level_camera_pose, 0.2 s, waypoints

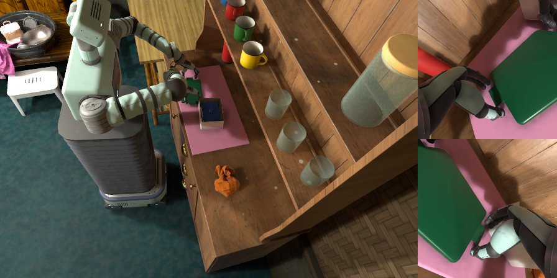R 0 1207 937, 5 97 -22, 99 -2 12, 53, tips 13 6 104, 18 72 105, 3 72 105. L -22 1206 1118, 0 100 -8, -99 -1 -13, 54, tips 13 -6 105, 17 -72 106, 3 -73 105. Base. Camera 1234, 6 86 51, 100 -7 0
R500802484505597478599498512053t500500500i500500500m500500500 L495802529500600492401499487054t500500500i500500500m500500500 B500500500

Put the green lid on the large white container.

R500803484504597478599498512054 L495803529500600492401499487054
